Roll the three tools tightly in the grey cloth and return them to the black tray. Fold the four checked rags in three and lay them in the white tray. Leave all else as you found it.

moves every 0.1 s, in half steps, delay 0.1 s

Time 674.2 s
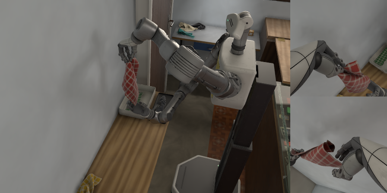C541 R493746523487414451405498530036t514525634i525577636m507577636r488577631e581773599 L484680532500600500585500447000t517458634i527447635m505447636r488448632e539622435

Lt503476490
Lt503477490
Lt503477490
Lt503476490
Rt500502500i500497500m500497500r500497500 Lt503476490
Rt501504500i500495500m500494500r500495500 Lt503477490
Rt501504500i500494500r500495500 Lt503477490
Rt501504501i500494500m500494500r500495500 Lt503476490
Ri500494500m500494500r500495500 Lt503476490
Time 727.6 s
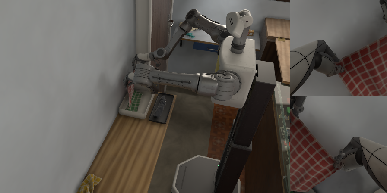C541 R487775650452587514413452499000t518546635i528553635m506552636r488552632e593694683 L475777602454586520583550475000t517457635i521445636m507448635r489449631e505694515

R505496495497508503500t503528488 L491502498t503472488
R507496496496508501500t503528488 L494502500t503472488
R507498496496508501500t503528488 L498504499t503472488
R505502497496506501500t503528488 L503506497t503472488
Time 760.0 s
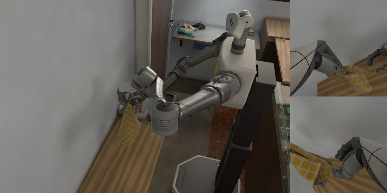C541 R483785538501518402400507500036t514524634i525576635m507577635r488577632e579759636 L480735511500600500598500479000t517456635i518442636m506446635r489449631e524671418

Lt503475489
Lt503475489
Lt503475489
Lt503475489
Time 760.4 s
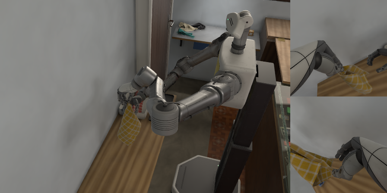C541 R483785538501518402400507500036t514524634i525576635m507577635r488577632e579759636 L481735511500600500598500479000t517456635i518442636m506446635r489449631e524671418

Lt503475489
Lt503475489
Lt503475489
Lt503475489
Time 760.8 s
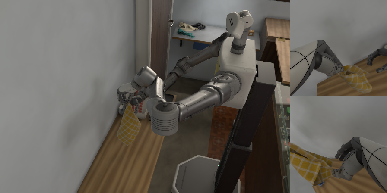C541 R483785538501518402400507500036t514524634i525576635m507577635r488577632e579759636 L480735511500600500598500479000t517456635i518442636m506446635r489449631e524671418

Lt503475489
Lt503475489
Lt503475489
Lt503475489
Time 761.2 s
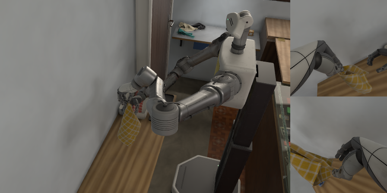C541 R483785538501518402400507500036t514524634i525576635m507577635r488577632e579759636 L480735511500600500598500479000t517456635i518442636m506446635r489449631e524671418

Lt503475489
Lt503475489
Lt503475489
Lt503475489
Lt503475489
Lt503475489
Lt503475489
Lt503475489
Lt503475489
Lt503475489
Lt503475489
Lt503475489
Lt503475489
Lt503475489
Lt503475489
Lt503475489
R503500495 Lt503475489
R502502483 Lt503475489
R501504473 Lt503475489
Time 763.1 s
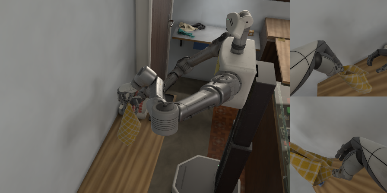C541 R483785537501518402400507500036t514524634i525576635m507577635r488577632e578760635 L481735511500600500598500479000t517456635i518442636m506446635r489449631e524671418

R500506469 Lt503475489
R500506467 Lt503475489
R503504470 Lt503475489
R503502472 Lt503475489
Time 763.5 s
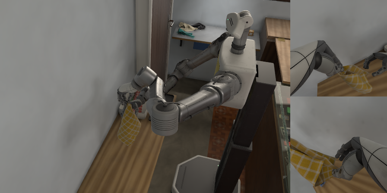C541 R482787529502518402400507500036t514524634i525576635m507577635r488577632e577762630 L480735511500600500598500479000t517456635i518442636m506446635r489449631e524671418

R504502476 Lt503475489
R505502478 Lt503475489
R504502482 Lt503475489
R503500489 Lt503475489
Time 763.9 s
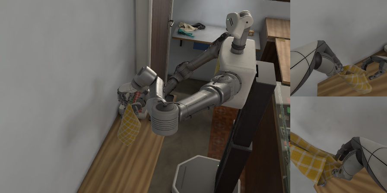C541 R483788524501518402400507500036t514524634i525576635m507577635r488577632e577763625 L481735511500600500598500479000t517456635i518442636m506446635r489449631e524671418

Lt503475489
Lt503475489
Lt503475489
Lt503475489
Lt503475489
Lt503475489
Lt503475489
Lt503475489
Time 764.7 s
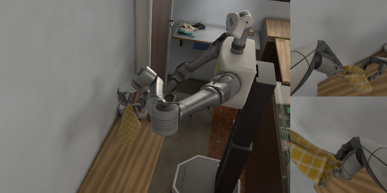C541 R483788523501518402400507500036t514524634i525576635m507577635r488577632e577764624 L480735511500600500598500479000t517456635i518442636m506446635r489449631e524671418

Lt503475489
Lt503475489
Lt503475489
Lt503475489
Lt503475489
Rt500502500i500499500m500498500r500498500 Lt503475489
Rt501505500i500495500m500495500r500494500 Lt503475489
Rt501505500m500495500 Lt503475489
Rt501505500i500495500m500495500r500494500 Lt503475489
Rt501504500i500495500m500495500r500494500 Lt503475489
Rt501504500i500495500m500495500r500494500 Lt503475489
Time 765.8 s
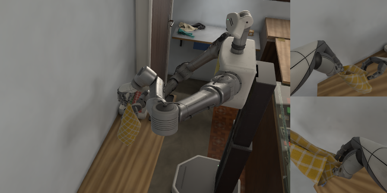C541 R483788523501518402400507500025t515530634i525571635m507571635r488570632e577764624 L480735511500600500598500479000t517456635i518442636m506446635r489449631e524671418

Rt501503500i500495500m500495500r500494500 Lt503475489
Rt501504500i500495500m500495500r500494500 Lt503475489
Rt501504500i500495500m500495500r500494499 Lt503475489
Rt501504500i500495500m500494500r500494499 Lt503475489
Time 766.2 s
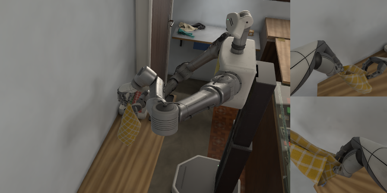C541 R483788523501518402400507500014t516534634i525565636m507565636r488562632e577764624 L480735511500600500598500479000t517456635i518442636m506446635r489449631e524671418

Rt501504500i500495500m500494500r500495500 Lt503475489
Rt501504500i500494500m500494500 Lt503475489
Rt501504501i500494500m500495500 Lt503475489
Rt501504500 Lt503475489
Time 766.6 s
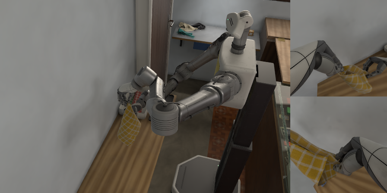C541 R483788523501518402400507500001t517540634i525558636m507557636r488556632e577764624 L480735511500600500598500479000t517456635i518442636m506446635r489449631e524671418

Rt501505500i500495499m500496500r500496500 Lt503475489
Rt501507499i500495498m500495499 Lt503475489
Lt503475489
Rt501512496i498493497m499495497 Lt503475489
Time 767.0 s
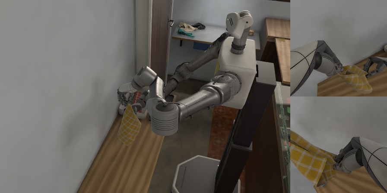C541 R483788523501518402400507500000t517541636i526555636m507555637r488553632e577764624 L480735511500600500598500479000t517456635i518442636m506446635r489449631e524671418

Rt502521492i496488496m499492496 Lt503475489
Rt504530487i495484493m499489494 Lt503475489
Rt504529487 Lt503475489
Rt504529487 Lt503475489
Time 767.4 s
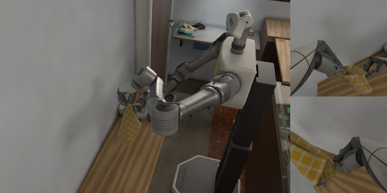C541 R483788523501518402400507500000t517542635i526553635m508554636r488552632e576764624 L480735511500600500598500479000t517456635i518442636m506446635r489449631e524671418

Rt503529488m497490495 Lt503475489
Rt503529488 Lt503475489
Rt503529488 Lt503475489
Rt503528488 Lt503475489
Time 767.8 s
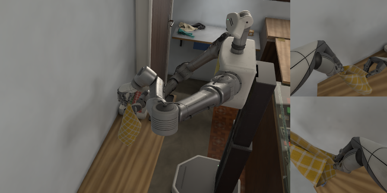C541 R483788523501518402400507500000t517542635i527552635m507554637r488552632e576764624 L481735511500600500598500479000t517456635i518442636m506446635r489449631e524671418

Rt503528488i494486494 Lt503475489
Rt503528488 Lt503475489
Rt503529488 Lt503475489
Rt503529488 Lt503475489
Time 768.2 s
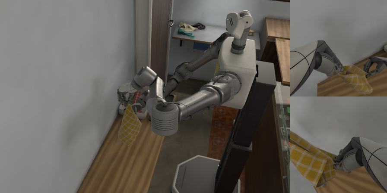C541 R483788523501518402400507500000t517542635i526552635m506553636r488552632e576764624 L481735511500600500598500479000t517456635i518442636m506446635r489449631e524671418

Rt504529488m500490495 Lt503475489
Rt504529487i495485493 Lt503475489
Rt504529487 Lt503475489
Rt504529487 Lt503475489
Rt504529488 Lt503475489
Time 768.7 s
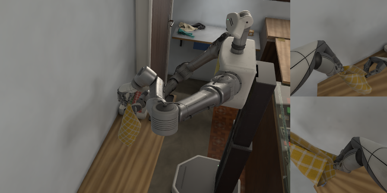C541 R483788523501518402400507500000t517542635i521554635m508552636r488552632e576764624 L481735511500600500598500479000t517456635i518442636m506446635r489449631e524671418

Rt504530488 Lt503475489
Rt504530488 Lt503475489
Rt504530487 Lt503475489
Rt504529487 Lt503475489
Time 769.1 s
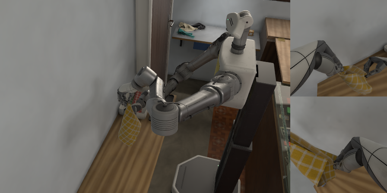C541 R483788523501518402400507500000t517542635i521554636m508552636r488552632e577764624 L481735511500600500598500479000t517456635i518442636m506446635r489449631e524671418

Rt504529487 Lt503475489
Rt504529487 Lt503475489
Rt504530487 Lt503475489
Rt504530488 Lt503475489
Rt504530488 Lt503475489
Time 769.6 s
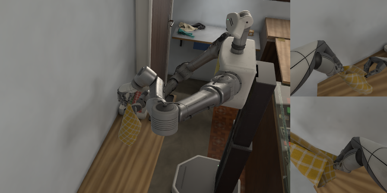C541 R483788523501518402400507500000t517542635i521554635m508552636r488552632e577764624 L481735511500600500598500479000t517456635i518442636m506446635r489449631e524671418

Rt504530487 Lt503475489
Rt504529487i500482492 Lt503475489
Rt504529487 Lt503475489
Rt504529487 Lt503475489
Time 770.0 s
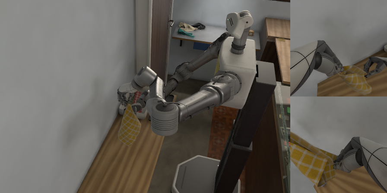C541 R483788523501518402400507500000t517542635i523554636m508552636r488552632e577764624 L481735511500600500598500479000t517456635i518442636m506446635r489449631e524671418

Rt504529487i497483492 Lt503475489
Rt504529488 Lt503475489
Rt503529488 Lt503475489
Rt503529488 Lt503475489
Rt503529488 Lt503475489
Rt503529487 Lt503475489
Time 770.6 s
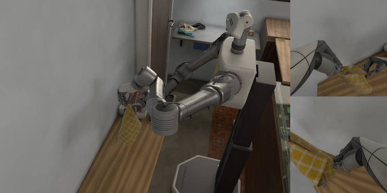C541 R483788523501518402400507500000t517543635i524554636m508553636r488552632e577764624 L480735511500600500598500479000t517456635i518442636m506446635r489449631e524671418

Rt503529487 Lt503475489
Rt503529487 Lt503475489
Rt503529487 Lt503475489
Rt503529487 Lt503475489
R503496505502500501500t503529487 Lt503475489
R504492515509498502500t503529487 L502498499t503475489
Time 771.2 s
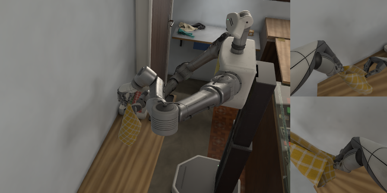C541 R483788523501518402400507500000t517543635i524554636m508553636r488552632e577764624 L480735511500600500598500479000t517456635i518442636m506446635r489449631e524671418

R506484530517496502500t503529487 L501498496502498501500t503475489
R507478542525496502500t503529487 L502498493504496501500t503475489e507494494
R508472547532494502500t503528488 L502500493504494499500t503475489
R507468550532494502500t503528488 L502502493504494499500t503475489
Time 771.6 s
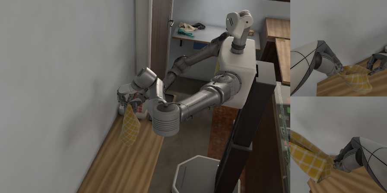C541 R484785530503533406400506499000t517543635i524555636m508553636r488552632e573756633 L480735510500600502598500481000t517456635i518442636m506446635r489449631e525671417

R505468548532494502500t503528487 L504506493506494498500t503475489
R504466547532494504500t503528487e445378552 L505508495506494498500t503475489
R505464544532494504500t503528488e447370541 L505510495504494499500t503475489
R505462542532492504500t503528488e449364528 L507510496504496501500t503475489
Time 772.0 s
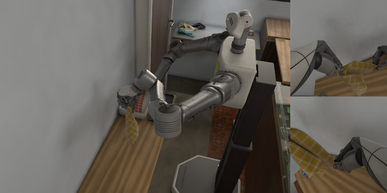C541 R484779540505554416400504497000t517543635i524554636m508553636r488552632e563734647 L480737509501600506599500485000t517456635i518442636m506446635r489449631e527671416

R502460541532492504500t503528488e455364516 L508512498504496501500t503475489
R502458539534494503500t503528488e460364504 L508514500504494499500t503475489
R501458537534494503500t503528488e463360491 L509516504504494499500t503475489
R501458535534494503500t503528488e468362481 L510516506504496501500t503475489
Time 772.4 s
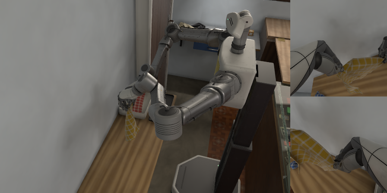C541 R485772550506573432400502494000t517543635i524554636m508553636r488552632e555706653 L481741508501600509599500490000t517455635i518442636m506446635r489449631e527673415

R500458533532494504500t503528488e474368474 L510518506504494501500t503475489
R501456529532494504500t503528488e477370461 L510518508504494501500t503475489
R501454527534496503500t503528488e480374449 L511518510504494499500t503475489
R500454525534496503500t503528488e487376441 L511520511504494499500t503475489
